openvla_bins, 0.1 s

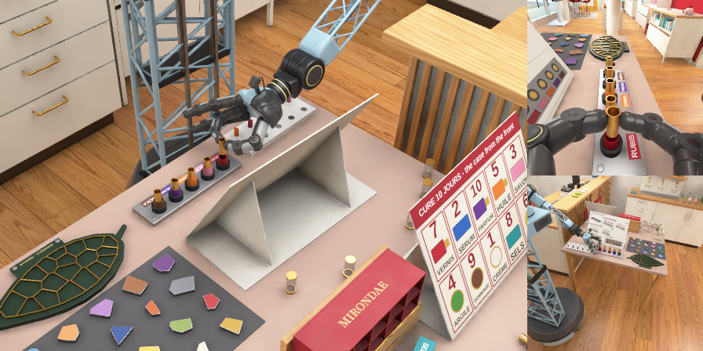R -99 -74 1632, -70 67 -26, -68 -50 53, 11, tips 0 -20 158, 30 109 169, 0 14 161, -30 110 168. Base. Camera 1982, 2 -74 -68

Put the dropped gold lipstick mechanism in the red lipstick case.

127 131 129 128 128 128 0 128 128 128 128 128 128 128 128 128 128 128 128 128 128 128
